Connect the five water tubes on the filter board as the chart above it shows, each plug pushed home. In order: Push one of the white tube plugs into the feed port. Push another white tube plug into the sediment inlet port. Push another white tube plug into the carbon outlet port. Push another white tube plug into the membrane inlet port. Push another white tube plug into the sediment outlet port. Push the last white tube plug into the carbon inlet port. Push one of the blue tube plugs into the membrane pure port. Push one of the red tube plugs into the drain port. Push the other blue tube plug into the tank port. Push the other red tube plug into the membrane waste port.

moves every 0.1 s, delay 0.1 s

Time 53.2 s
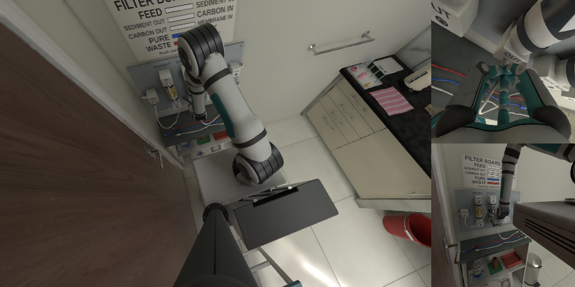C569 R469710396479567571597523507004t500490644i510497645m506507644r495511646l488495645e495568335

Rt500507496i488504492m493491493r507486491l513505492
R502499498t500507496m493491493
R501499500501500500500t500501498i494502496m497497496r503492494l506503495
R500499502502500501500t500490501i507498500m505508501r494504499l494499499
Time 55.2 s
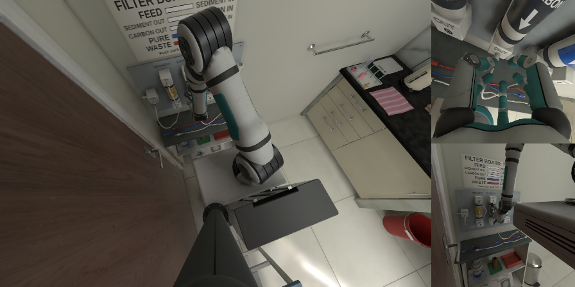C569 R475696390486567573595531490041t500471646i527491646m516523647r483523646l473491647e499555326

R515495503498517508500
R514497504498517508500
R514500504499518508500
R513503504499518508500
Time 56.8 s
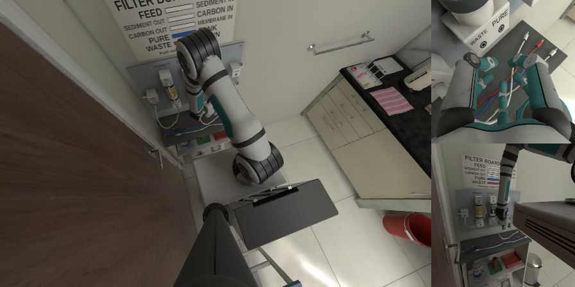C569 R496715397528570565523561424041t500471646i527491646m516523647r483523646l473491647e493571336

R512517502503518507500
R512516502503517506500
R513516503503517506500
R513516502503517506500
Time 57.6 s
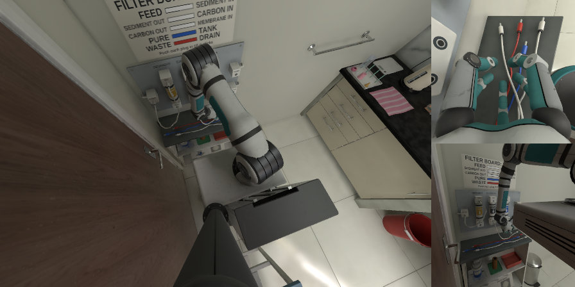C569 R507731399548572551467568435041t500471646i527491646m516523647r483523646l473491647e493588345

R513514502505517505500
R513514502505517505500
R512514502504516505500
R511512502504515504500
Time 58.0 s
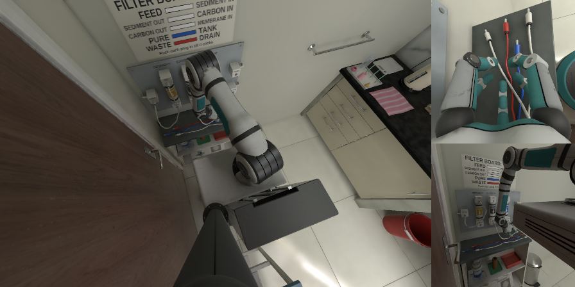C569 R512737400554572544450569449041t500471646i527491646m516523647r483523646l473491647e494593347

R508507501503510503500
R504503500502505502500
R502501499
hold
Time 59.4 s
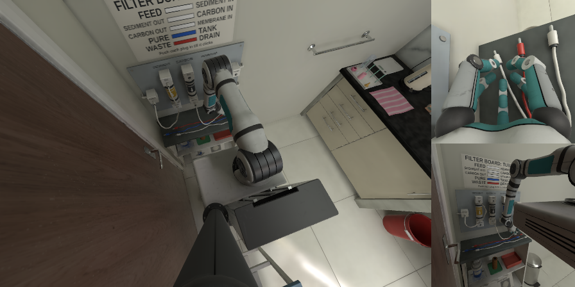C569 R529743418555567550451574455026t500478645i519494644m512516644r488517644l481494644e505603356

R512508520500498501500t500508496i490503495m494491495r506491495l511503495
R507508513497498504500t500499501i502499502m501502502r499502502l498499502
R506509506494499507500t500501499i498501499m498498499r501498499l503501499
R504507503493500508500t500495503i507498504m505507504r496506504l492498504
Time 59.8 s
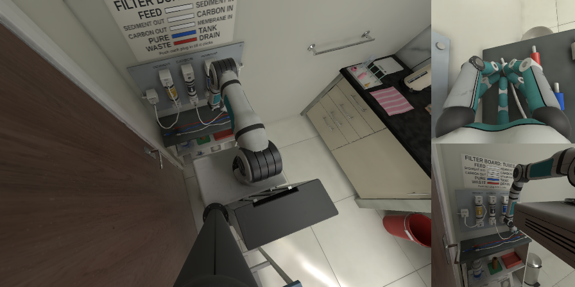C569 R533747426551571549449570450021t500480645i517494644m510514645r489515644l483494645e513608359

R503506502494500507500
R502503501496500505500
Rl498499501
hold
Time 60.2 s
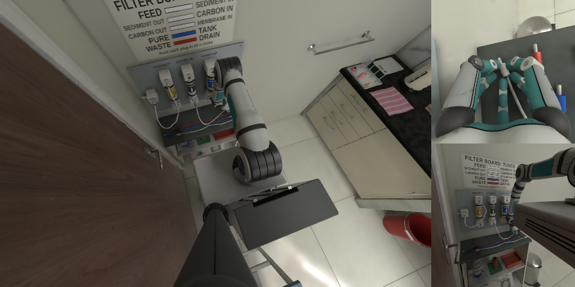C569 R534749427545578544444563446029t500477646i521493646m513518647r487518646l479493647e516607360

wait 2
R501500499t500501500i499500500m499499500r501499500l502501500
R501501499t500505500i495501500m497496500r503496500l505502500
R501502499t500508500i492502500m495493500r505493500l508503500
R500502499t500510500i491503500r506492500l505502500
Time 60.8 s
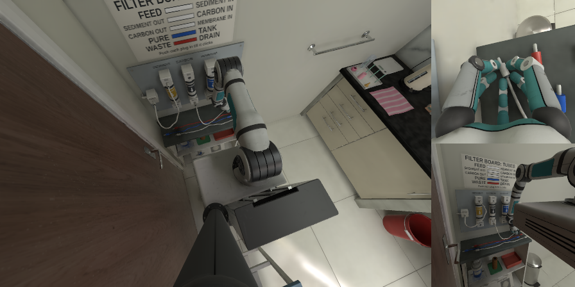C569 R534750427545578544444563446024t500480647i519494647m512516647r488516647l481494647e516608360

R500502498t500505500i495502500m500501500r500501500l506502500
R501502499t500501500i499501499m498499499r502499499l502501499
Rt500505497i492503495m492492495r507493495l510503495
hold
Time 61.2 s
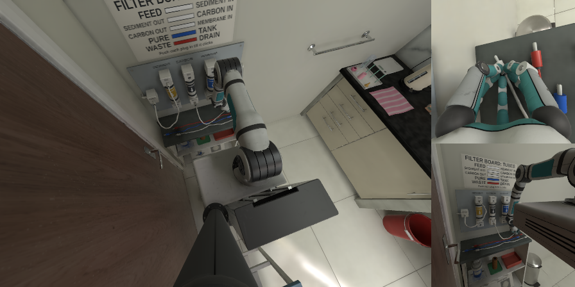C569 R533751426545578544444563446014t500487647i513496647m511512646r489512646l486496647e516608360

hold
R501498498
R502489493502499498500
R502480488503498496500
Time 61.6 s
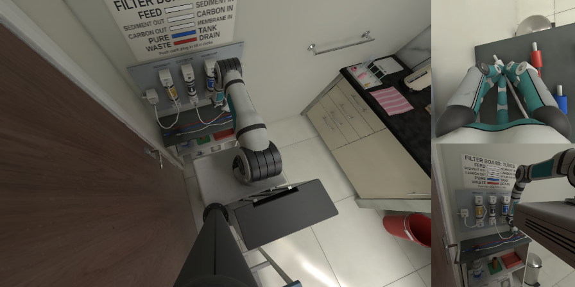C569 R534751426545578544444563446010t500489645i510497645m510510646r490509646l490496645e516608360

R501475487502496497500
R500473487500494497500
R498471488499493497500t500499501i502499501m498501500r502501500l498500501
R497470488499492497500t500503498i496501498m494495496r506496496l505502497
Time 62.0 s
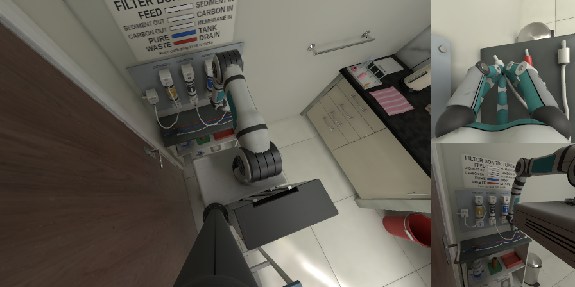C569 R534741421546574548451567444009t500489645i510497645m510509646r490509646l490496645e515598358

R497469487499491497500
R496468487498490497500i495502497r507495496
R496466487498489497500
R496465486498489497500
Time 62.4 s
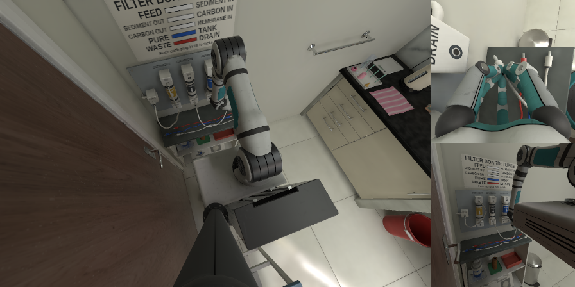C569 R531726416542573554464568436010t500489645i510497645m510510646r490509646l490496645e515581352

R496463485498489497500
R495461485498488497500
R494460485499487496500
R494458484499486496500
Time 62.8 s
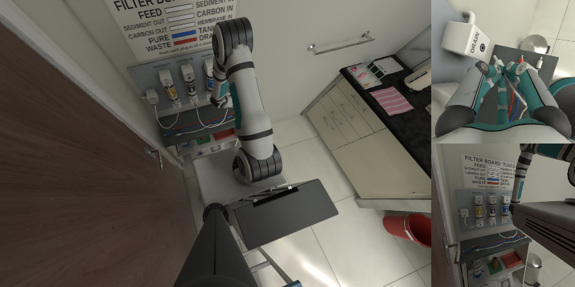C569 R529710409535573559479567429009t500489645i510497645m510510646r490509646l490496645e516564343

R492456484498485496500
R490454484499484495500
R487453486500484495500
R483453490500483495500
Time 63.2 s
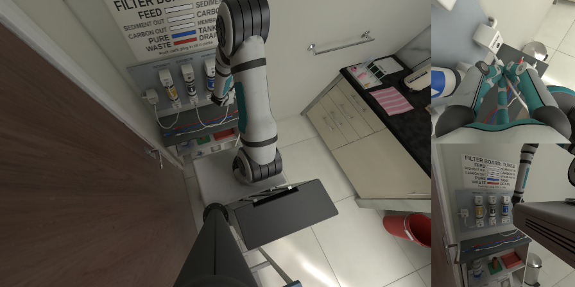C569 R524690403526571565501567426009t500489645i510497645m510510646r490509646l490497645e520547328

R477455496500482495500
R472458500501482495500
R472459500502483495500
R476460497502483495500
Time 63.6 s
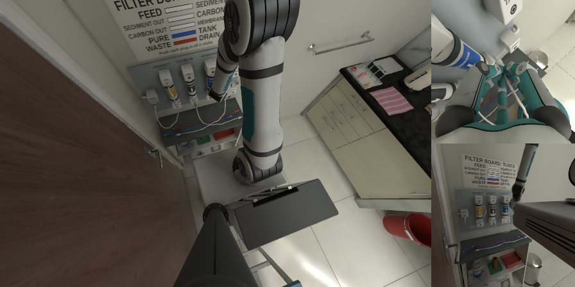C569 R513671402513569571526567430009t500489645i510497645m510510646r491509646l490497645e524536312

R481463495501484496500
R485468495501487497500
R490479497501492498500
R495489498501496499500
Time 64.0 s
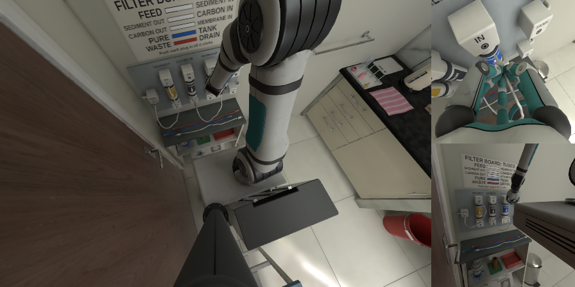C569 R504656400502567574544566439009t500489645i510497645m510510646r491509646l490497645e528531300

Rt500503499
R501498500500499500500
hold
hold
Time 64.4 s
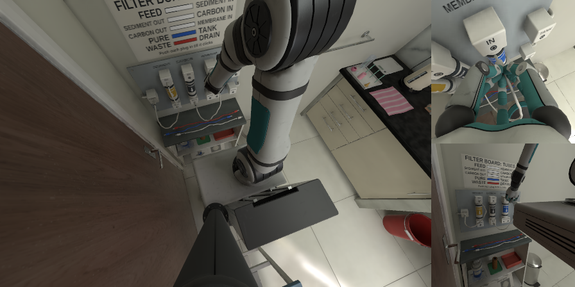C569 R503655400500567575546566441009t500489645i510497645m510510646r491509646l490497645e528531299

hold
R501497504501502501500
R500495509501503501500
R499497510
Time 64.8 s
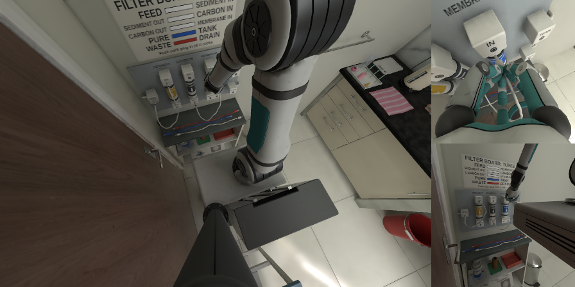C569 R503654401501566575545567441009t500489645i510497645m510510646r491509646l490497645e528531299

R499501507
R500504505
R500503504
R501502503
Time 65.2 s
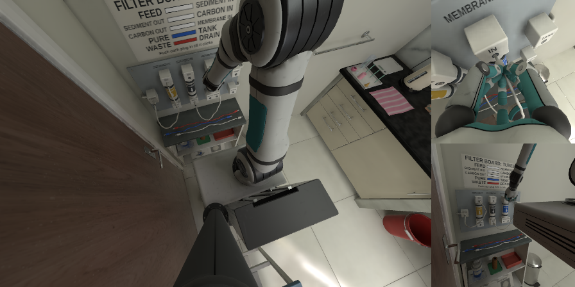C569 R502655405502566575544567440009t500489645i510497645m510510646r491509646l490497645e527532302

R501501502501500500500
R500499502502500500500
R499498503502499501500
R499497504502499501500
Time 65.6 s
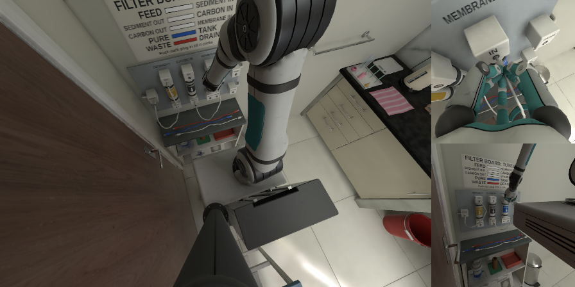C569 R501656406502565576544568441009t500489645i510497645m510510646r491509646l490497645e526533304

R499497505503499501500
R499498506
R499499507502499501500
R498498508
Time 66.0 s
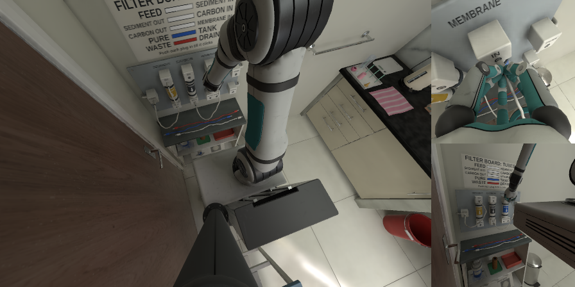C569 R501655408500563578544570444010t500489645i510497644m510510646r491510646l490497645e526533305

R498497509502499501500
R497497511
R497497512502500500500r506494496
R497497511
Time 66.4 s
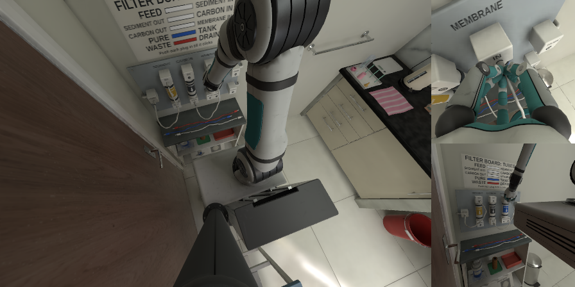C569 R500655410499562579544571445011t500489645i510498644m510512647r490511647l490498645e525534307

R497497509
R498496508
hold
R500498504
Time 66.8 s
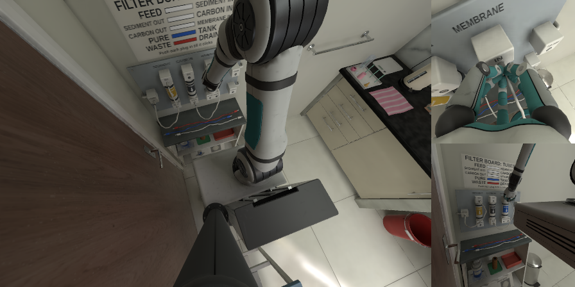C569 R500654410500562579544571445012t500490645i510498644m510514647r490512647l490498645e525534307

R502500499
R503501497
R503501495499500500500
R503500496
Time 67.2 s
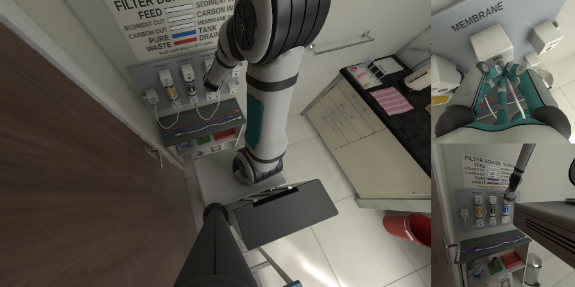C569 R501655408500561579544571445010t500489645i510498644m509511646r490509646l490497645e526533305

hold
hold
hold
hold
R502500499501500500500t500501499i498500499m495496497r505497497l502501499
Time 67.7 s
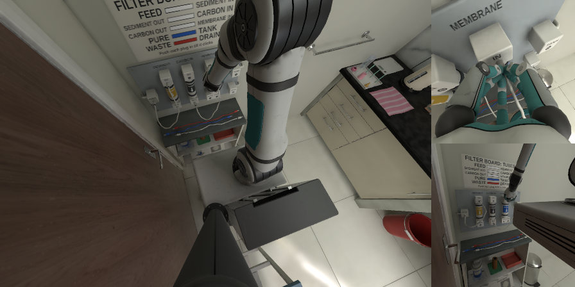C569 R501655408500562579544571445009t500489645i509498644m509510646r490509646l491497645e526533305

R501500500t500494501i506498501m500502499r501504499l494498501
R501499500501499501500t500486501i514495502m505510500r495511500l486495502
Rt500484501i517494502m507512500r494514500l483495501
R502499499500500500500m507512501r493514501
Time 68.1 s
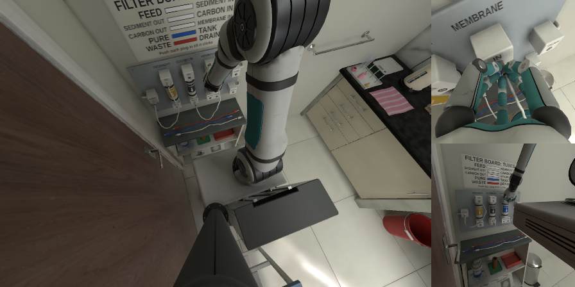C569 R501655409499561580544572446022t500480646i517495645m511515646r488514646l483494646e526533306

Rm504506501r496508501l493498501
Rr498502500
R501498499
R500494497r500499500
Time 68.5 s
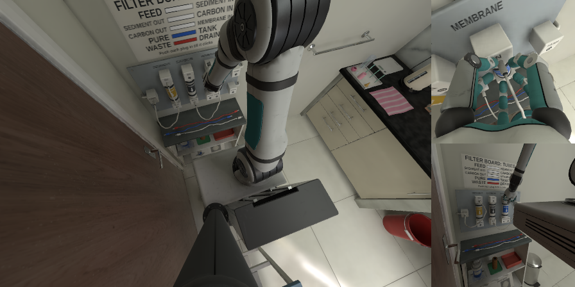C569 R501655409499561579544571446041t500472647i527491646m517523647r483524646l473491647e526533306

R499489494
R499487492
R499486490
R500486487
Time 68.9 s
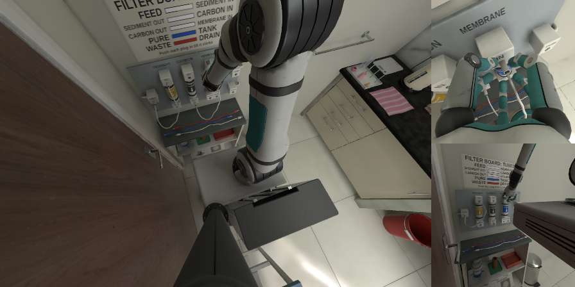C569 R500651406499561579544572446041t500472647i527491646m517523647r483523646l473491647e527532302

R498486483500499500500
R490492480499494498500
R482499480498488495500
R476507483498484494500
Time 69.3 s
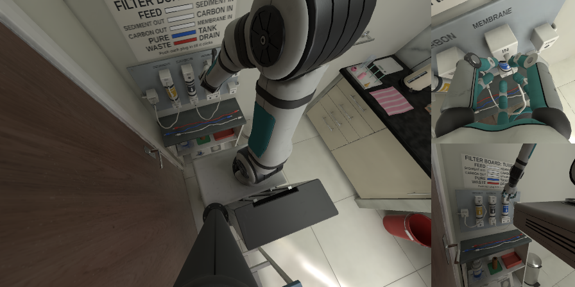C569 R495647398494562578552569449041t500472647i527491646m517523647r483523646l473491647e530529293

R474511487499483494500
R473514489499483494500
R474515490498483494500
R475518490498483495500
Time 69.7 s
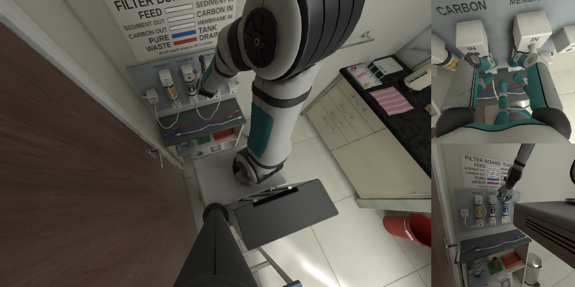C569 R482653393481565574569562464041t500472647i527491646m517523647r483523646l473491647e527530296

R477520491499482495500
R480523491500482495500
R482525490500482495500
R484528490500482495500
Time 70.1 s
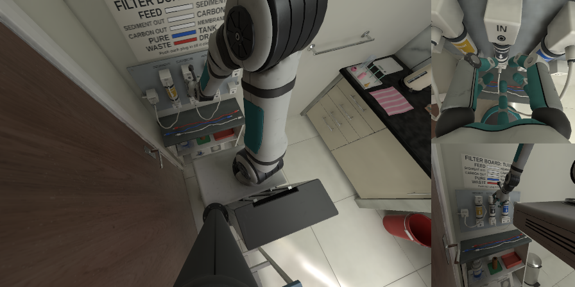C569 R473662389469567568580556481041t500472647i527491646m517523647r483523646l473491647e523532301

R486530490500483495500
R489533490500483495500
R490535490500482496500
R492537491500482496500
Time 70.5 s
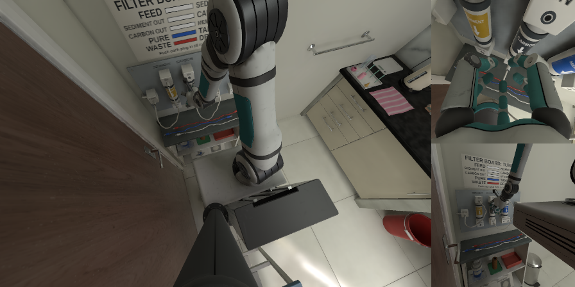C569 R466678384457570557587549506041t500472647i527491646m517523647r483523646l473491647e515540315

R493538490501482496500
R494537490501482496500
R494535490501482496500
R494532491502482497500
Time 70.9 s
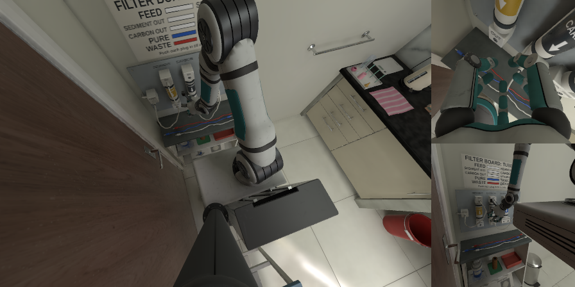C569 R463693380449572547586543527041t500472647i527491646m517523647r483523646l473491647e510548325

R495531490502482497500
R494529490502482497500
R494527491502482497500
R495526491503482497500
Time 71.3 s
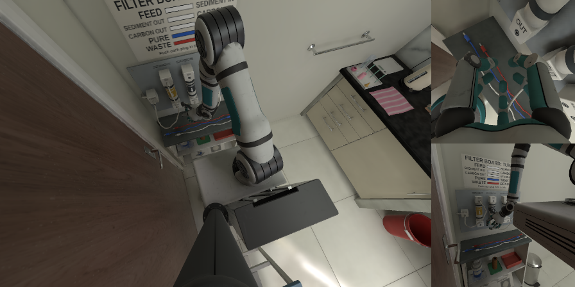C569 R459708375441574532576537553041t500472647i527491646m517523647r483523646l473491647e506562337

R495525491503483497500
R494524491503483497500
R494523491503482498500
R495523490503482498500
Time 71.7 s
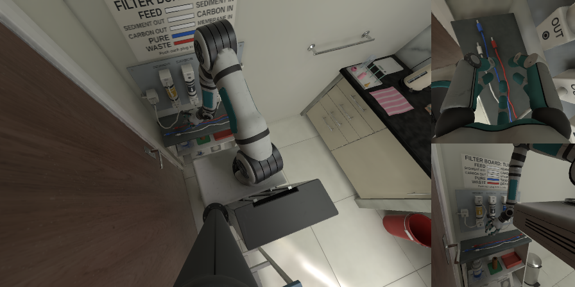C569 R456719371437575520561531573041t500472647i527491646m517523647r483523646l473491647e504572343

R495522491503482498500
R495521491503482498500
R495521491503482498500
R494521490504482499500
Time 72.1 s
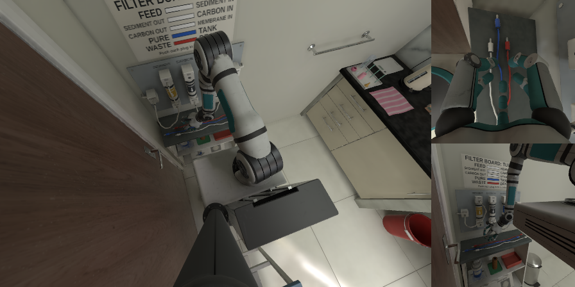C569 R453728367436577508542526587041t500472647i527491646m517523647r483523646l473491647e502579346

R494521491504483499500
R495520491503484499500
R496517492503485499500
R497511495502490500500
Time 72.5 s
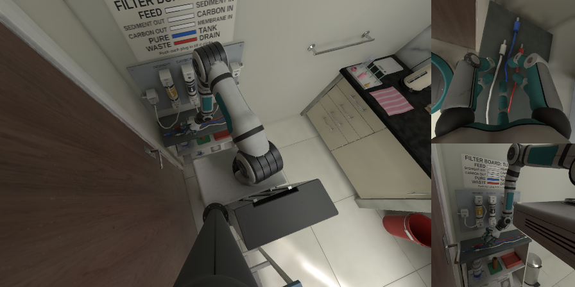C569 R451737363437577496519521596041t500472647i527491646m517523647r483523646l473491647e500588349

R499505497501495500500
hold
hold
hold
R501499500
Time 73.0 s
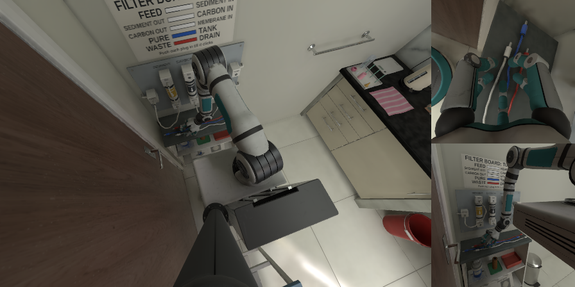C569 R450740362438578492512519597041t500472647i527491646m517523647r483523646l473491647e499591350

hold
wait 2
R492500499t500503500i497501500m498497500r502498500l504501500
R483502499t500505500i496502500m497495500r503496500l505502500
R480503500500499500500t500505500i496502500
